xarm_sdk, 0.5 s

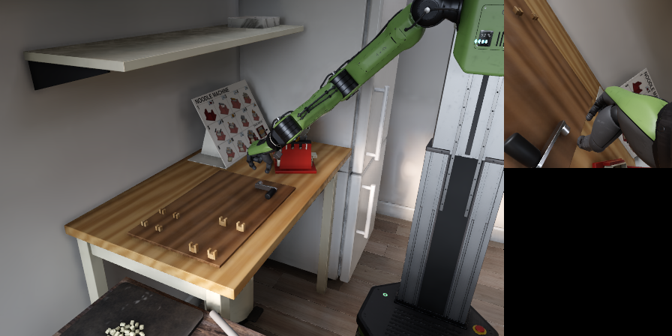R 292 -603 899, -36 -11 -93, 12 -99 7, 20, tips 15 23 125, 15 71 125, 6 43 74, -10 40 66. Base. Camera 1365 46 1467, -77 -49 -41, -54 84 0
arm.set_servo_cartesian([292.2, -603.3, 898.8, 175.6, 21.8, 5.4])
arm.set_gripper_position(175)
arm.move_thumb(15.2, 22.5, 124.5)
arm.move_index(15.2, 71.2, 125.2)
arm.move_middle(6.4, 43.4, 74.5)
arm.move_ring(-9.8, 40.1, 66.5)
base.move(0.0, 0.0, 0.0)

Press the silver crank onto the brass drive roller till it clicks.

arm.set_servo_cartesian([290.4, -603.6, 894.4, 175.6, 21.8, 5.2])
arm.move_thumb(15.4, 22.4, 124.5)
arm.move_index(15.0, 70.7, 125.3)
arm.move_middle(6.3, 43.4, 74.8)
arm.move_ring(-9.8, 40.1, 66.7)
